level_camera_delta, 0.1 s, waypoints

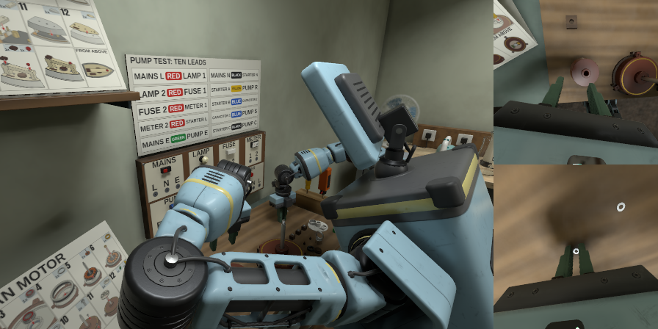R 161 621 1053, 1 100 0, 84 -1 55, 12. L -59 432 610, -14 97 21, 84 0 54, 45. Base. Camera 651, 0 33 94, 100 -1 0

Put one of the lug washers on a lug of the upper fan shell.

R501501500500500500488 L500499501 B499500500
